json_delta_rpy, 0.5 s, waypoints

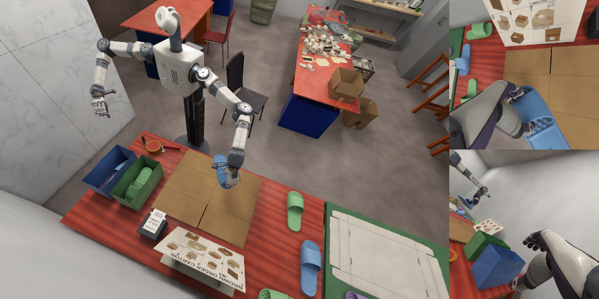R 503 -265 252, 42 66 -62, 33 52 78, 80, tips 15 -1 125, 21 95 126, 4 94 125, -13 95 122, -28 95 107. L 472 640 271, -36 -41 -84, -55 -63 55, 50, tips 15 -15 124, 21 -82 125, 4 -78 125, -13 -84 121, -28 -78 109. Base. Camera 902 765 1141, -55 -21 -81, -49 86 11

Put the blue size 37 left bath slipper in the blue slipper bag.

{"right": {"position": {"x": 0.6, "y": -3.5, "z": -1.3}, "rotation": {"roll": 0.1, "pitch": 0.0, "yaw": 0.0}, "thumb": {"thumb_x": -0.1, "thumb_y": -0.4, "thumb_z": 0.3}, "index": {"index_x": 0.0, "index_y": -0.1, "index_z": 0.0}, "middle": {"middle_x": 0.0, "middle_y": -0.2, "middle_z": 0.0}, "ring": {"ring_x": 0.0, "ring_y": -0.2, "ring_z": 0.0}, "little": {"little_x": 0.0, "little_y": 0.0, "little_z": 0.2}}, "left": {"position": {"x": 0.3, "y": -4.3, "z": 2.4}, "rotation": {"roll": 0.2, "pitch": 0.1, "yaw": -0.1}, "grip": 0.37, "thumb": {"thumb_x": 1.0, "thumb_y": -7.0, "thumb_z": -1.0}, "index": {"index_x": 0.1, "index_y": 5.0, "index_z": -0.1}, "middle": {"middle_x": 0.0, "middle_y": -1.0, "middle_z": 0.0}, "ring": {"ring_x": 0.1, "ring_y": 2.5, "ring_z": -0.1}, "little": {"little_x": 0.0, "little_y": 0.1, "little_z": 0.0}}, "base": {"forward": 8.3, "left": -58.0, "turn_left": -11.4}}
